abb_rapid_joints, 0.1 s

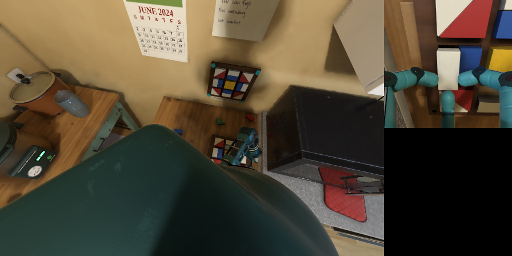R joints -17 13 82 -39 -95 -86, 465 52 37, 5 4 -100, -19 98 3, 25, tips 0 -24 137, 22 12 137, -11 6 131. Torso joints 831. Base. Head 54 62. Camera 68 52 846, 27 37 -89, 81 -59 0
MoveAbsJ [-17.3,13.2,81.8,-38.7,-95.3,-86.0], vmax, fine, tool0;
g_MoveTo 24.5;
Set_thumb [0.0,-24.0,136.8];
Set_index [21.6,12.4,137.5];
Set_middle [-11.1,6.4,131.2];
Set_torso [830.9];
Set_base [0.0,0.0,0.0];
Set_head [53.7,62.4];

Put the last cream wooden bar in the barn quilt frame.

MoveAbsJ [-17.3,13.1,81.4,-38.7,-94.7,-85.7], vmax, fine, tool0;
g_MoveTo 9.5;
Set_thumb [0.0,-16.0,131.9];
Set_index [10.5,7.4,130.5];
Set_middle [-11.1,6.0,131.0];
